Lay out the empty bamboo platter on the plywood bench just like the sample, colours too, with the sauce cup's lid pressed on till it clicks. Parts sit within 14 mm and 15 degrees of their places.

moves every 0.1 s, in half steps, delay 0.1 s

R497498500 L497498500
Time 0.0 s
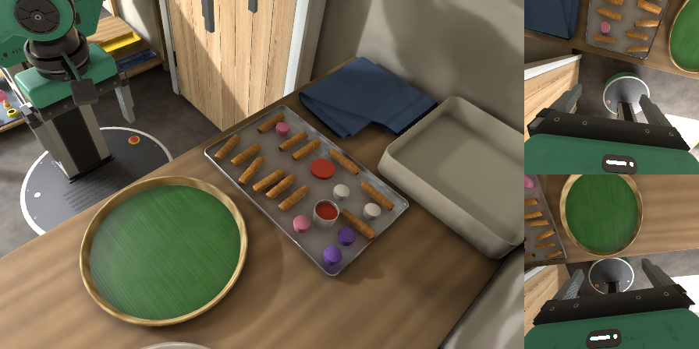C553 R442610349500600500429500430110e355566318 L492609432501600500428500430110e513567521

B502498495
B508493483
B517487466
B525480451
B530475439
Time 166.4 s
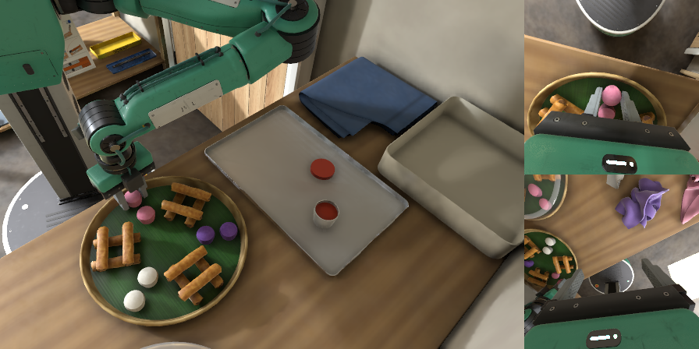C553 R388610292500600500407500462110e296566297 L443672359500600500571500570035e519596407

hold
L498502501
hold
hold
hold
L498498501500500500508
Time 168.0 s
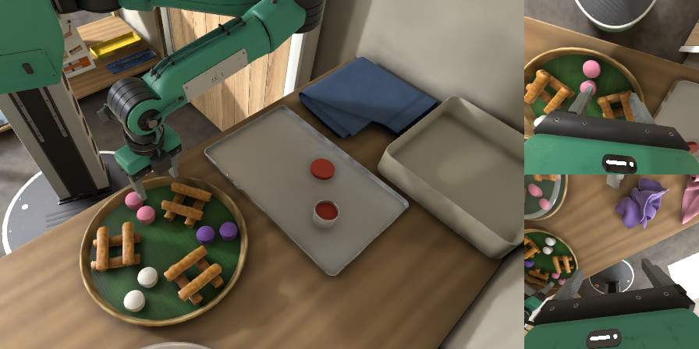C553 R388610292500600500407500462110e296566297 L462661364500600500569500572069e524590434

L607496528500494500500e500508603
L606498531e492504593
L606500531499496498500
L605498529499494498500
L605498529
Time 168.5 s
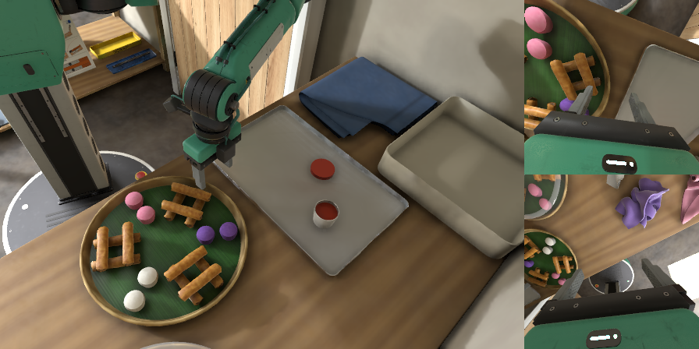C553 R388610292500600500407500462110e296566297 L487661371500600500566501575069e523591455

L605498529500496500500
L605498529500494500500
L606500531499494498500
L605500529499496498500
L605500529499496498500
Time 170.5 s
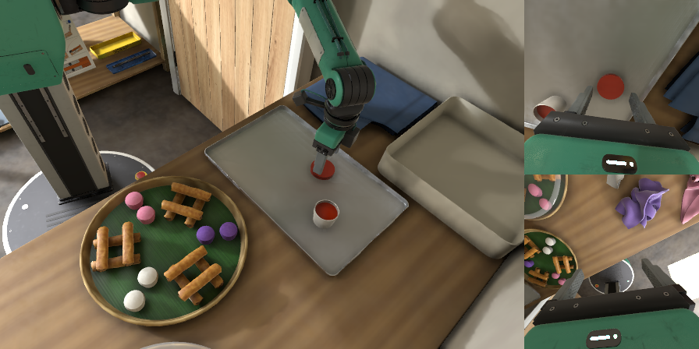C553 R388610292500600500407500462110e296566297 L548669387500600500558500581069e519594473

L496526500
L497520499497498499460
L496516501500498500460
L497510503500500500460
L496506501500502500490
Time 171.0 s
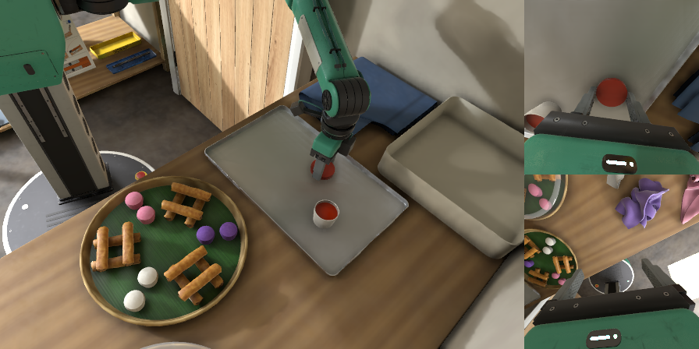C553 R388610292500600500407500462110e296566297 L547673386500600500558500582057e519594472

L497506503500500500490
L497506503500500500490
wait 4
L497496497
L495486491
L493466481
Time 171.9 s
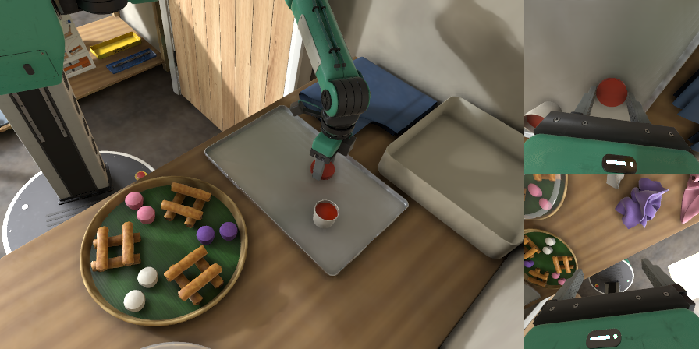C553 R388610292500600500407500462110e296566297 L547673386501600500558500582057e519594472

L489448472
L486436456
Re502502499 L484434442e514486448
L483440425
L482450417
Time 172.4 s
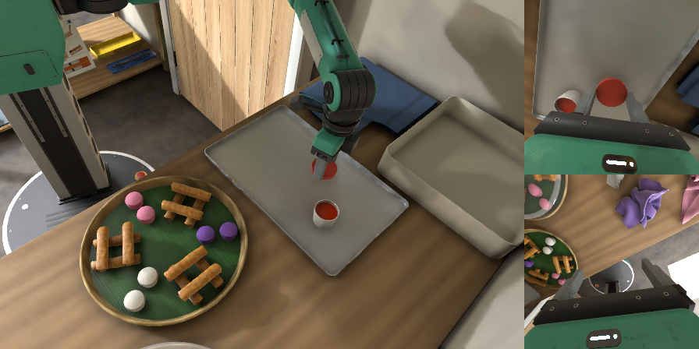C553 R388610292500600500407500462110e295566297 L545660375500600500558500582057e522592462

L480472420
L483488427
L486500441500500500500
L488504457
L492502479
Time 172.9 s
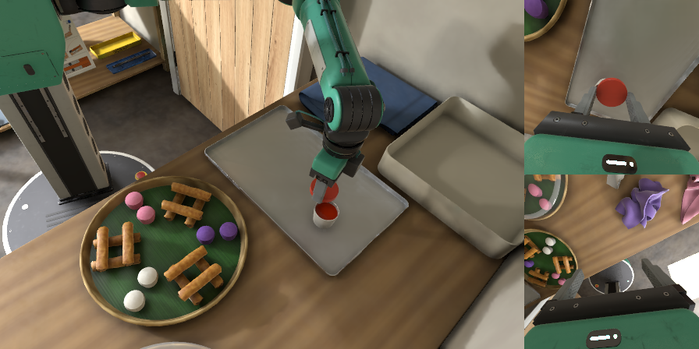C553 R388610292500600500407500462110e296566297 L541656356500600500558500582057e524590446

L496500495
hold
hold
hold
hold
L496496501
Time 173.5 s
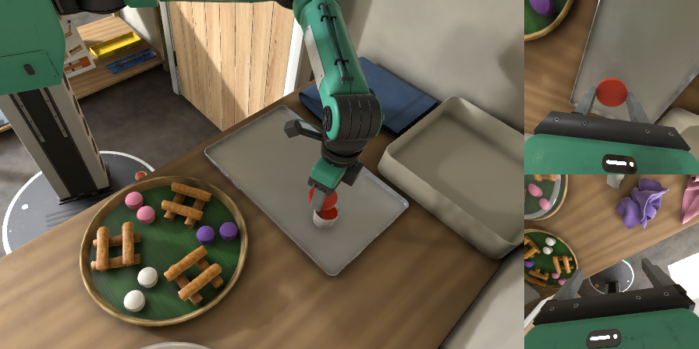C553 R388610292500600500407500462110e296566297 L541656354500600500558500581057e524590445

hold
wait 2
L502508499491500488500
L507520495483500477500
L507526497481500471500
L505526496481500471500
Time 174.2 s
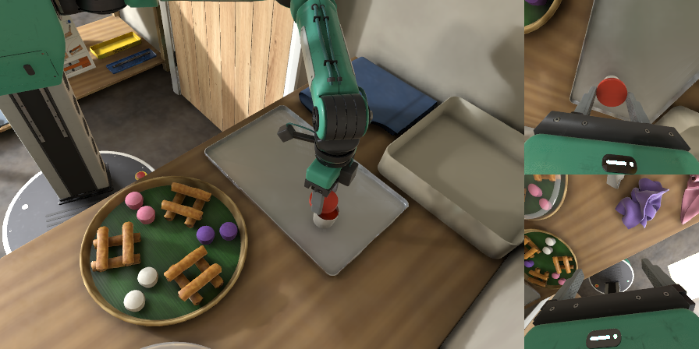C553 R388610292500600500407500462110e296566297 L542660354513599491558500581057e524591450

L503524497487500482500
L501518497
L503508497
L507502495
L507502495504500505500
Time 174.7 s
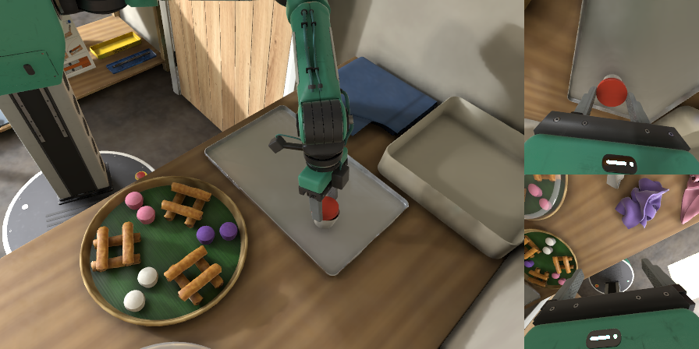C553 R388610292500600500407500462110e296566297 L543664352521597485558500581057e524592451

L505502496509500512500
L501502497513500518500
L499504498515500522500
L497504499516500524500e500494455
L496506500514502520500
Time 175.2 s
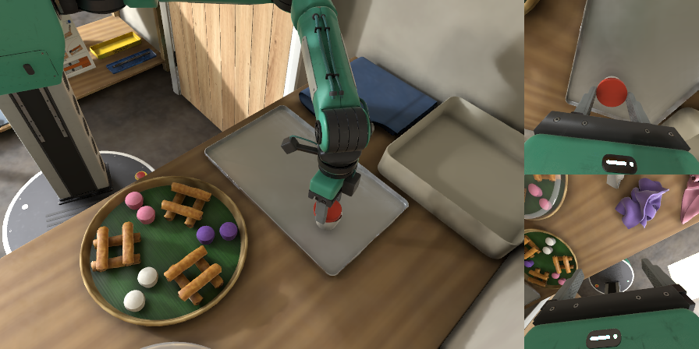C553 R388610292500600500407500462110e296566297 L544664352506600496558500582057e524591443

L496510501509500512500
L496512501504500505500
L497516503
L499520503
L499524503
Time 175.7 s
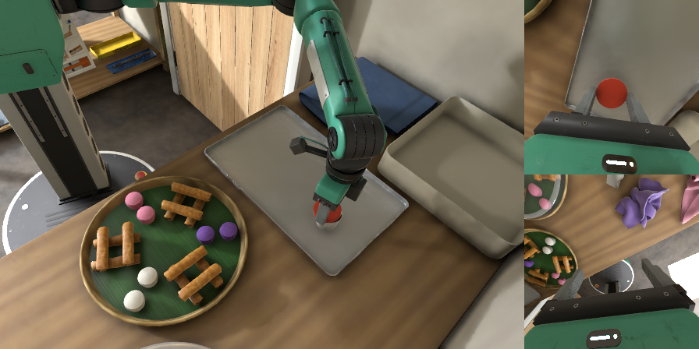C553 R388610292500600500407500462110e296566297 L544664352500600500558500581057e524591440

L499526503
hold
L499524503
hold
hold
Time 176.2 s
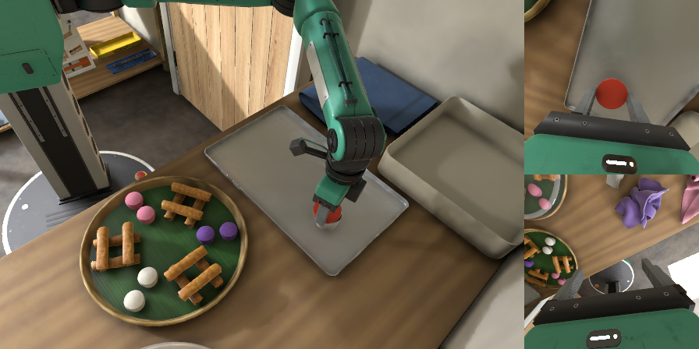C553 R388610292500600500407500462110e296566297 L544665351500600500558500582057e524592440

L497506503
L497496503
L497490503
L497482503
L497472503
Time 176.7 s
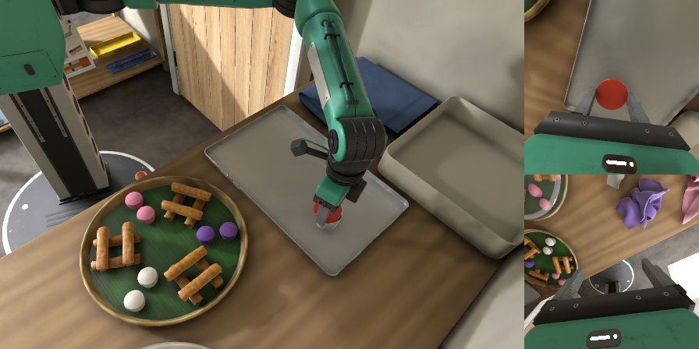C553 R389610292500600500407500462110e296566297 L544665352500600500558500581057e524592440

L496464501
L496460501
L498456501
L498460501
L496468501
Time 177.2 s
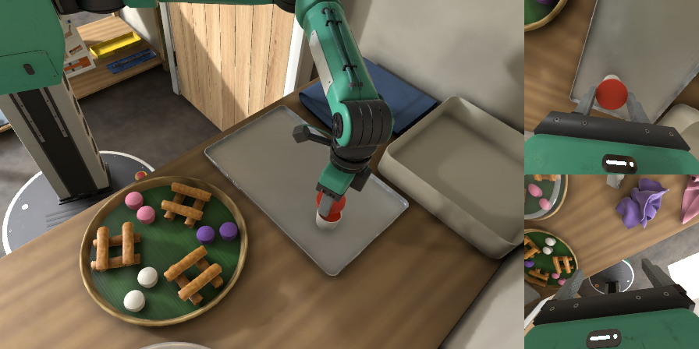C553 R388610292500600500407500462110e295566297 L544656352500600500558500581057e524590442

L496480501
hold
hold
hold
L496506501
L495512504
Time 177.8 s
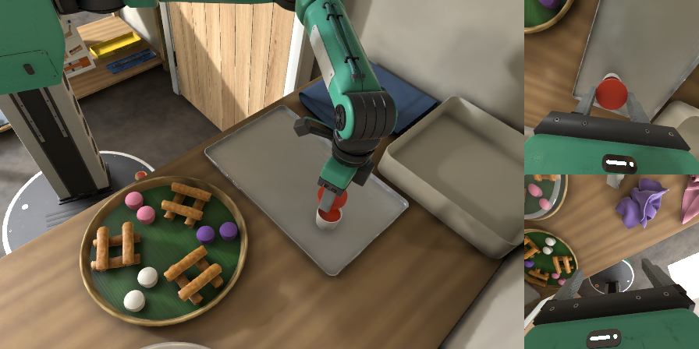C553 R388610292500600500407500462110e296566297 L544653352500600500558500581057e524589442

L488514509
L483512513
L486506509
hold
hold
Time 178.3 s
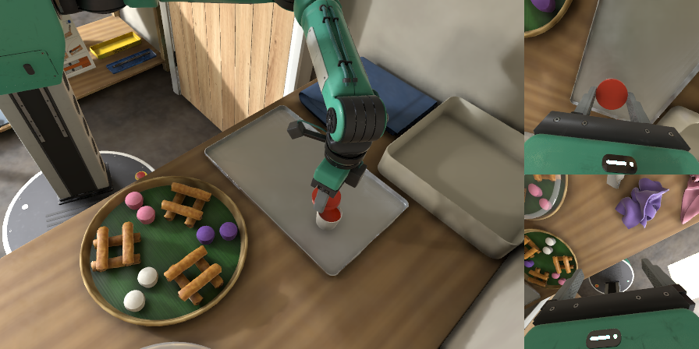C553 R388610292500600500407500462110e295566297 L542656353500600500558500581057e524590444

hold
L504510499491500488500e499498509
L509520495483500477500e498500524
L509526495478500470500
L505526496481500471500
L503524497487500482500
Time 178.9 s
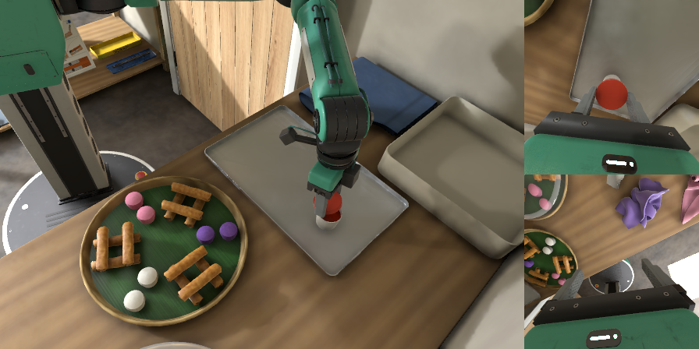C553 R388610292500600500407500462110e295566297 L544661352516598489558500581057e524591450

L501516497
L503510497
L507504495
L507500495505500507500
L505502496509500514500
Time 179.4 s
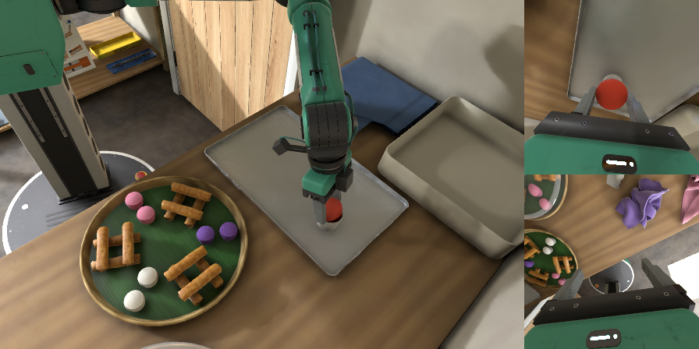C553 R388610292500600500407500462110e296566297 L545664351520597485558500581057e524592449

L503502497513500518500
L499502498516500520500
L496502501514500520500
L494500502513500518500
L496502501509500512500
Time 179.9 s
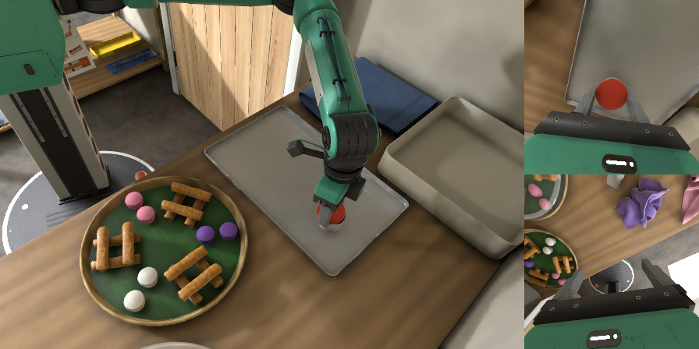C553 R389610292500600500407500462110e296566297 L546665351505600496558500581057e524591442

L498506501
L498510501
L498514501
L498518501
L499520503
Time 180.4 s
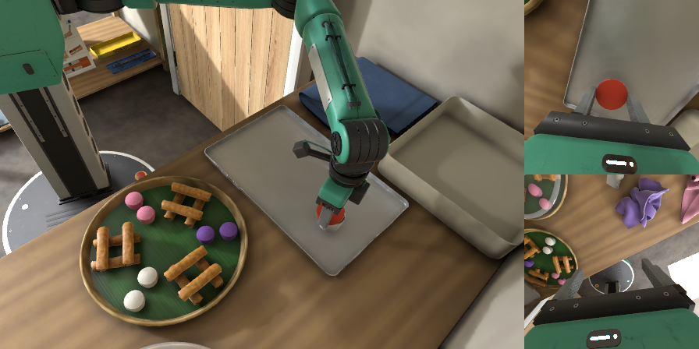C553 R388610292500600500407500462110e296566297 L546665351500600500558500581057e524592439

L499522503
hold
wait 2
L499508503
L499498503
L498492501
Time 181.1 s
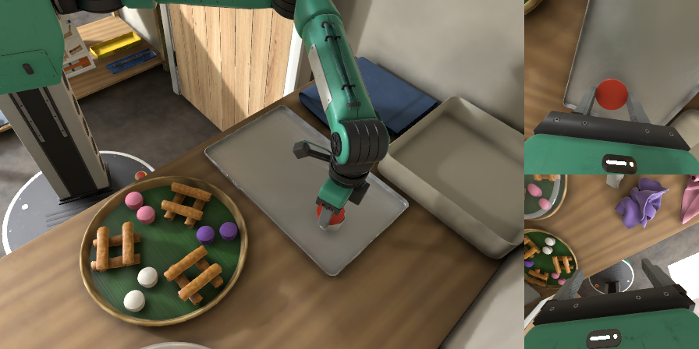C553 R388610292500600500407500462110e296566297 L546666351500600500558500581057e524592439

L496486501
L496474501e499488498
L496464501
L496458501
L497458503
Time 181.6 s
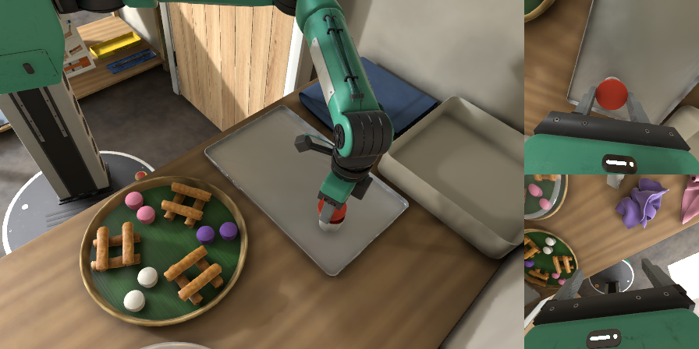C553 R388610292500600500407500462110e295566297 L546659351500600500558500581057e524590440

L498460501
L499466503
L498480501
hold
hold
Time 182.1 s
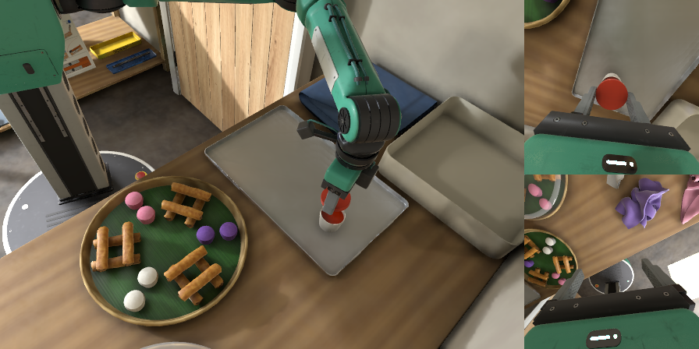C553 R388610292500600500407500462110e295566297 L546653351500600500558500582057e524589441

hold
L497504503
L493510505
L488512509
L483508513
L487504511
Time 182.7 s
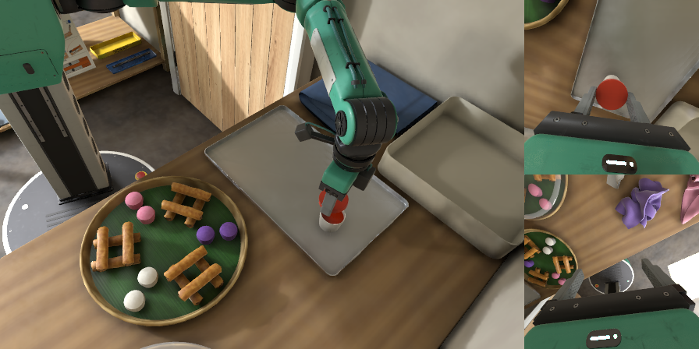C553 R388610292500600500407500462110e295566297 L545656352500600500558500582057e524589442

hold
hold
hold
L503508497491500488500
L508520493483500477500
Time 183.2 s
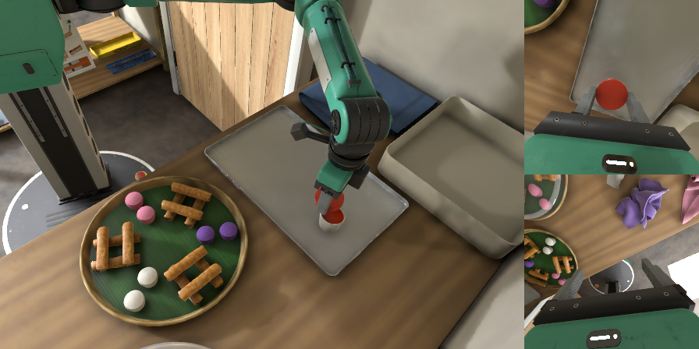C553 R388610292500600500407500462110e295566297 L544656353500600500558500582057e524589443

L509528495481500471500
L507526495481500471500
L503522497487500482500
L501516497
L503510497
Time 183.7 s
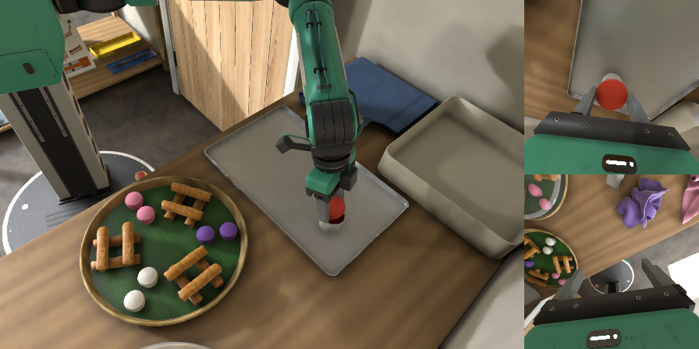C553 R388610292500600500407500462110e295566297 L546663351521597485558500581057e524592449

L507504495
L507500495504500505500
L505500496509500512500
Re504502500 L501502497513500518500e502492461
L497502499515500522500
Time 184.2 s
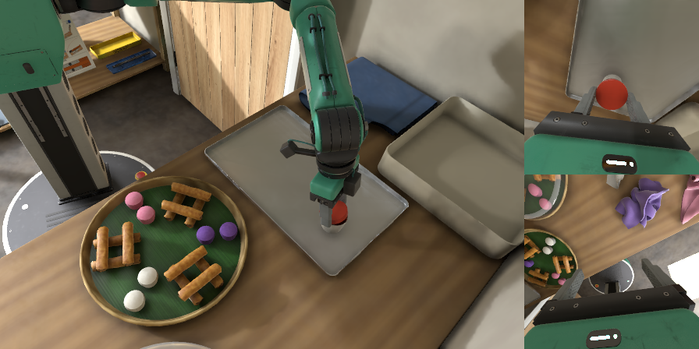C553 R388610292500600500407500462110e296566297 L547664350517598488558500581057e524592446

L497500499515500522500
L496500501513500518500
L496502501509500512500
L496504501
L496508501
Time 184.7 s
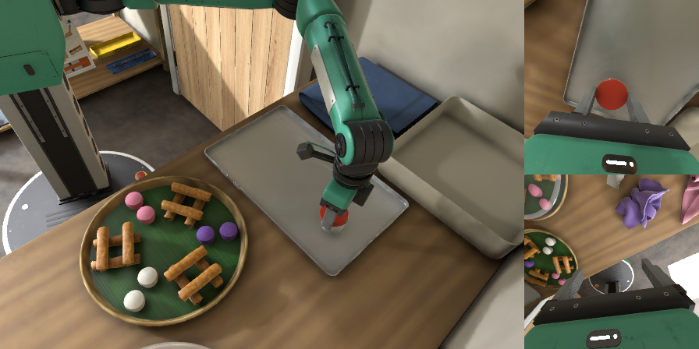C553 R388610292500600500407500462110e295566297 L547666350500600500558500582057e524591437

L498514501
L498518501
L498522501
hold
hold
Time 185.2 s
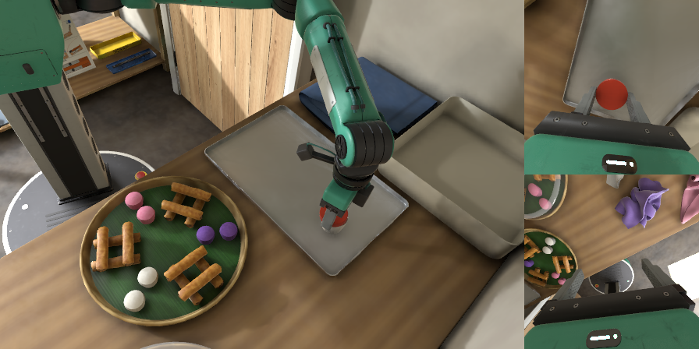C553 R388610292500600500407500462110e296566297 L547666350500600500558500582057e524591437

L499510503
L497498503
L496492501
L496486501
L497474503
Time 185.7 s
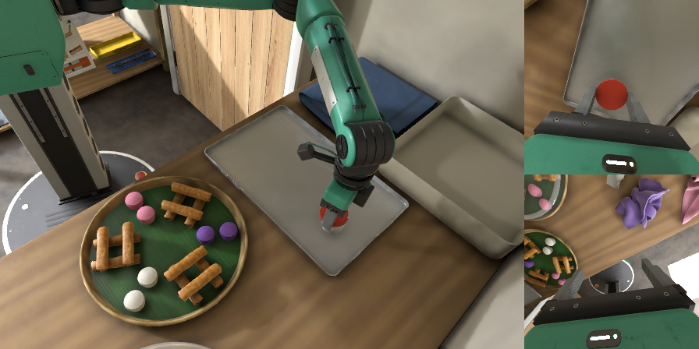C553 R389610292500600500407500462110e296566297 L547666349500600500558500581057e524591437

L497464503
L498458501
L498456501
L498460501
L496468501
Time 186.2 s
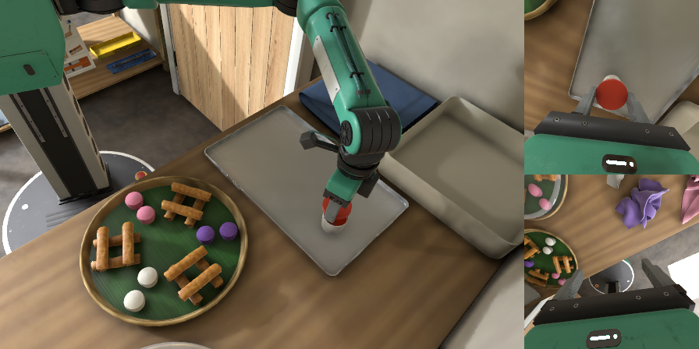C553 R388610292500600500407500462110e295566297 L548657350500600500558500582057e524590439

L496480501
Le499492496
hold
hold
hold
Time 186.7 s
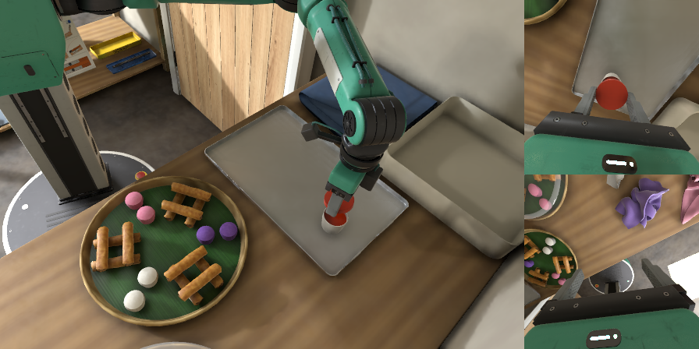C553 R388610292500600500407500462110e296566297 L547653350500600500558500582057e524588439

L496512501495500498500
L496528501488500496500
L497540503490500495500
L499542503494500496500
L500536500
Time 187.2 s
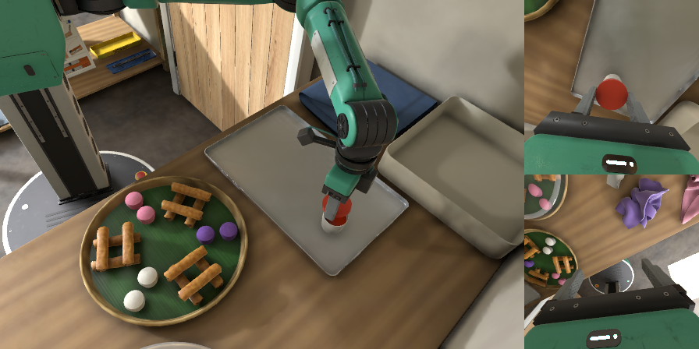C553 R388610292500600500407500462110e296566298 L547660350502600494558504581057e524590442

L501524497
L503510497
L505502496
L505498496502500506500
L503498497509500512500
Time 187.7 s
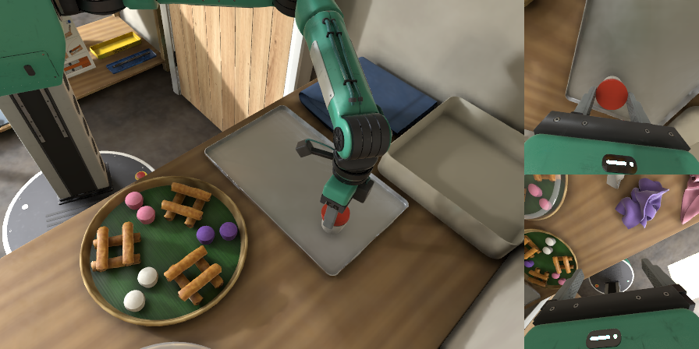C553 R388610292500600500407500462110e295566297 L548665349502600494558504581057e524591440

L501500497513500518500
L499502498515502522500
L497502499515500522500
L496500501513500518500e494502451
L496500501508500510500
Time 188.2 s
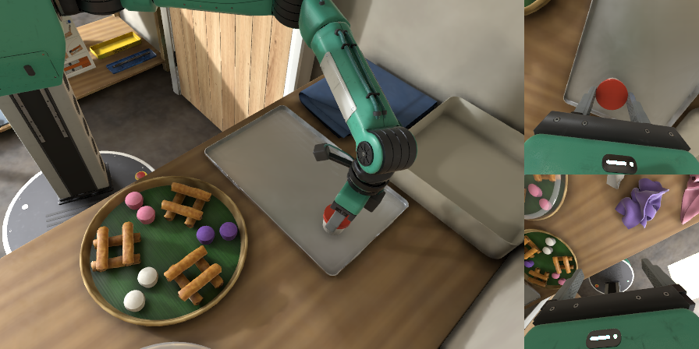C553 R388610292500600500407500462110e295566297 L549666348486599505558504582057e524592431

L496502501503500503500
L497504503
hold
hold
L496506501
L496510501
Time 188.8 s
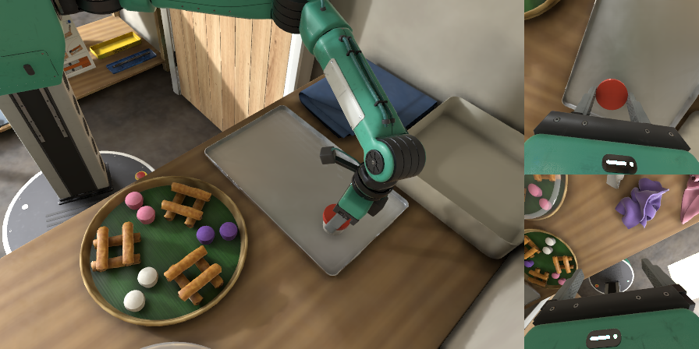C553 R388610292500600500407500462110e295566297 L549666348482598508557504582057e524592428

L497514503
L497516503
hold
hold
L496506501
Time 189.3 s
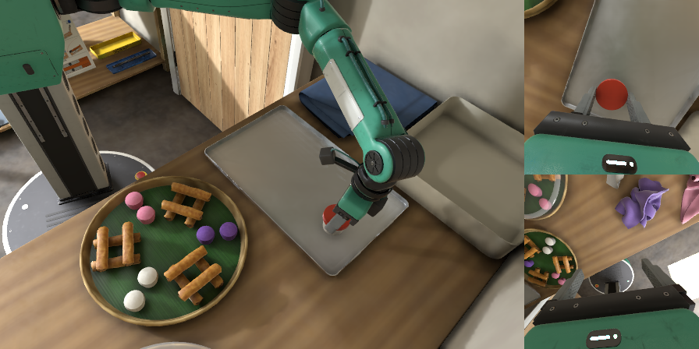C553 R388610292500600500407500462110e296566297 L549667348482598508557503582057e524593427

L496498501
L496492501
L496484501
L497472503
L497464503
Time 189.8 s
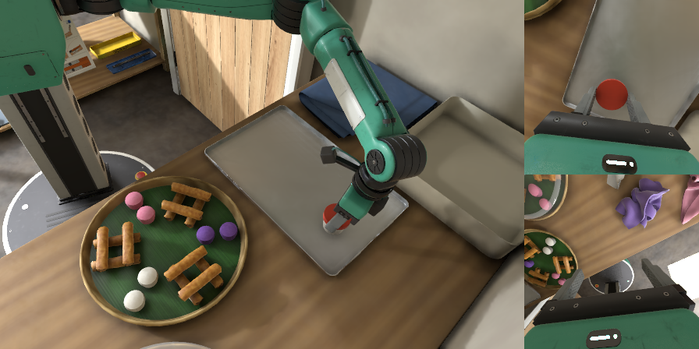C553 R389610292500600500407500462110e295566297 L549664348482598509557504582057e524592428

L496458501
L498456501e499482496
L498460501
L498466501
L496480501
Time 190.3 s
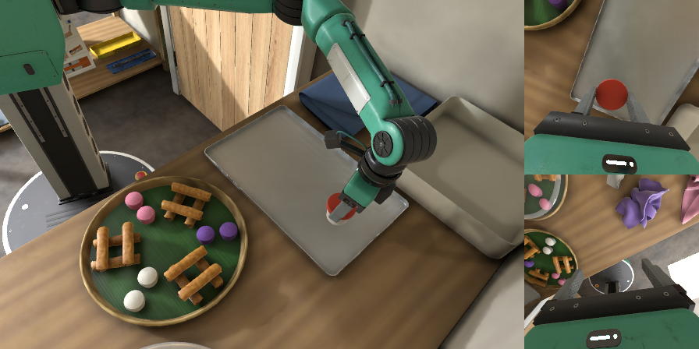C553 R388610292500600500407500462110e295566297 L549656349482598508557504582057e524589429

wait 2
L498496501
L496496501
L487496499499500503500
L473496497
L456494495501500502500
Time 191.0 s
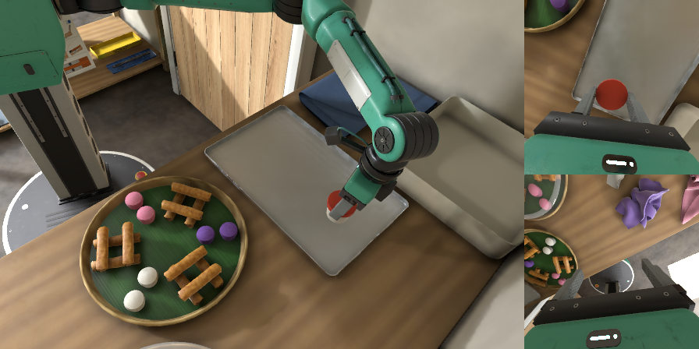C553 R388610292500600500407500462110e295566297 L548654348481598508557504582057e524588430

L440492493
L421492489
L406494489e500496500
L398496489e500492494
L395494488
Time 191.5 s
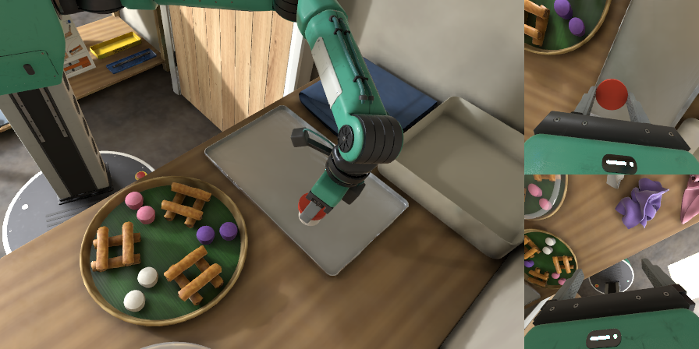C553 R388610292500600500407500462110e295566297 L529653345481598508557504582057e524588432

L394496486
L394498486
L394500486e497498469
L394500486e495494465
L392502485e494492462
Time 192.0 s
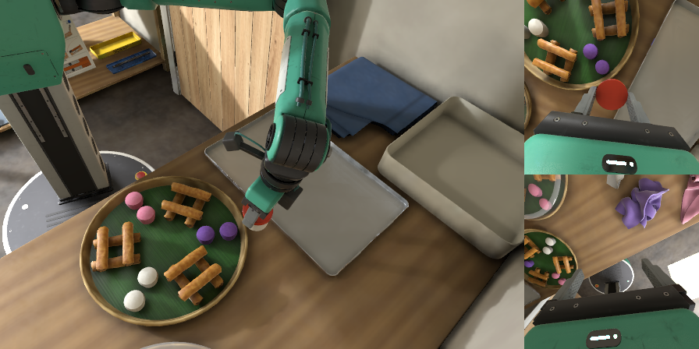C553 R389610292500600500407500462110e296566297 L502653342480598508557505582057e523587428

L394502486
L394504486
L396508486
L406512489503500501500
L417514489e486498445
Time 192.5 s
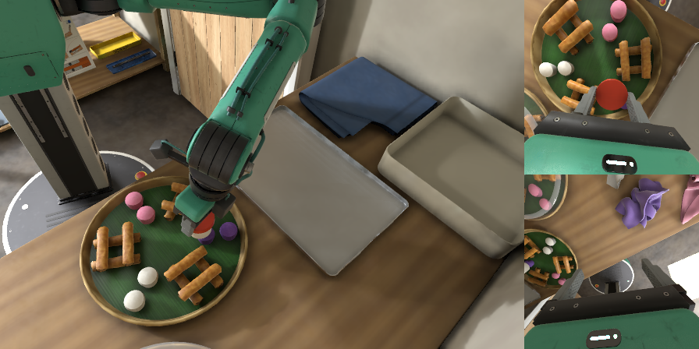C553 R388610292500600500407500462110e296566298 L477655338480598508557505582057e522587419

L437516492500500500500e487498456
L457516495e490502467
L477510500e496510484
Le496506491
hold
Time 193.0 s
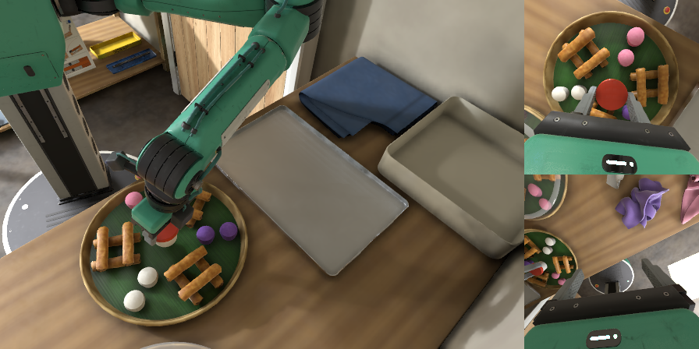C553 R388610292500600500407500462110e296566298 L463659336480598509557505582057e520587410

hold
hold
hold
hold
L500508500
L501520497
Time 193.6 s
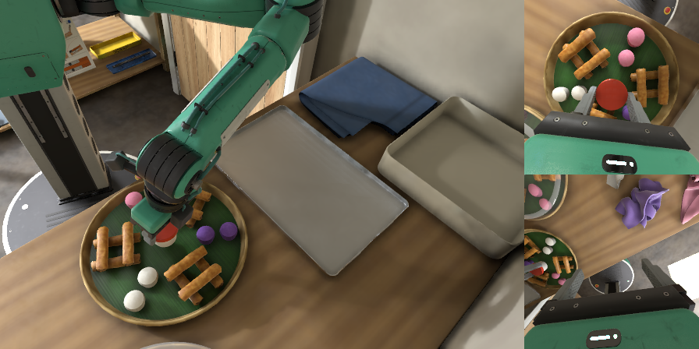C553 R388610292500600500407500462110e296566298 L463659336480598508557505582057e519587410

L499526498
L500522500
L499516503
L499510503
hold
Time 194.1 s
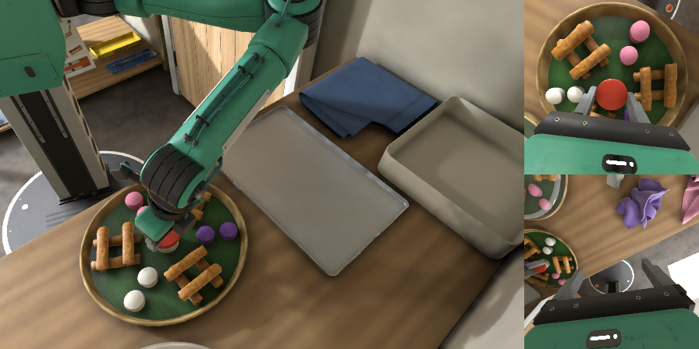C553 R388610292500600500407500462110e296566298 L463665335480598508557505582057e519590409

hold
hold
L498498501500500500513
hold
hold
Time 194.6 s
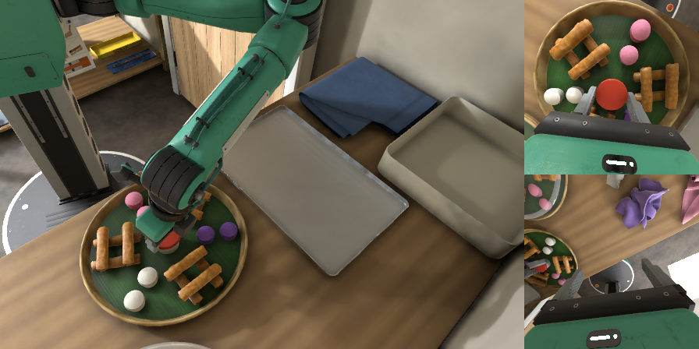C553 R388610292500600500407500462110e296566298 L463666335480598508557505582067e519590409

hold
L498492501
L498482501
L499466503
L497450503
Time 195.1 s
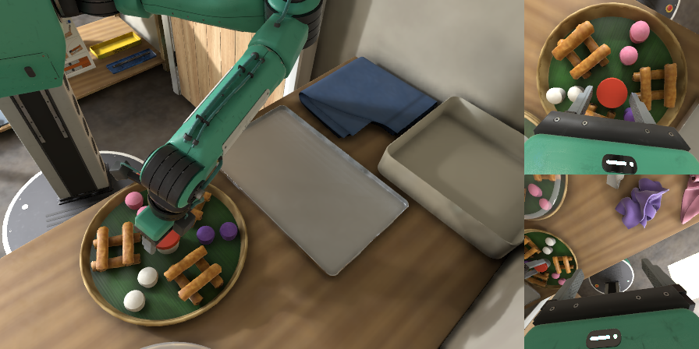C553 R388610292500600500407500462110e296566298 L463663335480598508557505582070e519590409

L502434510e502474512
L512420519e505468526
L523414532e510470543
L532420546e510476554
L537430552
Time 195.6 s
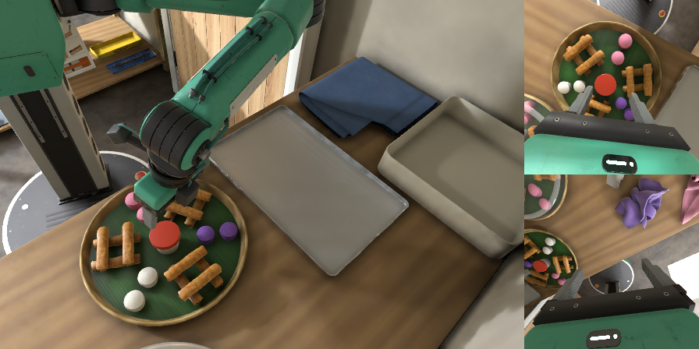C553 R388610292500600500407500462110e296566298 L467645340480598508557505582070e521583416

L538444554
L533458547
L525470538
L516482524
L506490511
